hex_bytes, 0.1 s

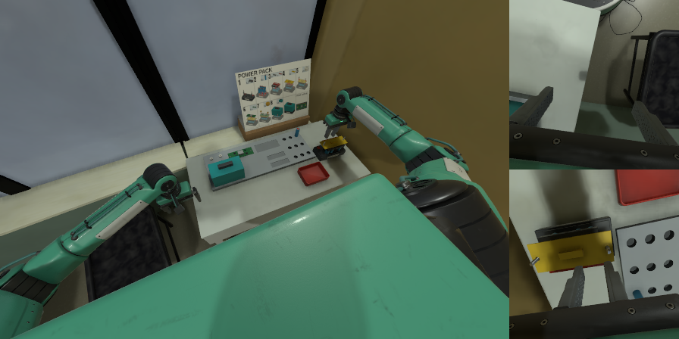R 379 615 617, 0 100 0, -94 0 -33, 28. L -284 648 261, 0 100 0, -91 0 -41, 110. Base. Camera 1494, 0 83 55, 100 0 0

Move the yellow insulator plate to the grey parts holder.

81F783848800800800BF7800800800800800800000800800800
